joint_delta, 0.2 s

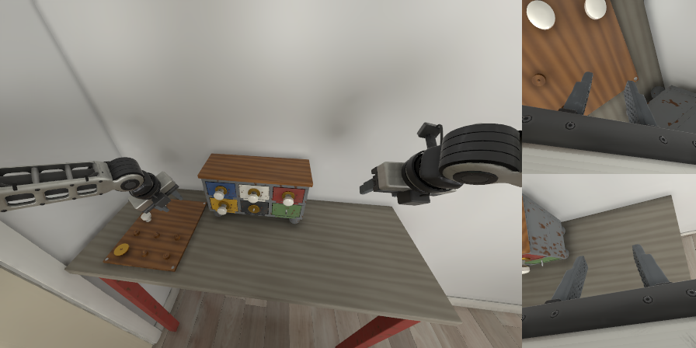R joints 121 56 -123 125 66 -62 -107, 471 -216 236, 57 2 -82, 5 -100 0, 62. L joints 86 73 -108 106 63 -51 -81, 476 368 90, 43 2 -90, 74 -58 34, 44. Torso joints 480. Base. Camera 125 14 526, 78 12 -62, 16 -99 0

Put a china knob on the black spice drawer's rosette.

L513432518307709409351500 B500500500
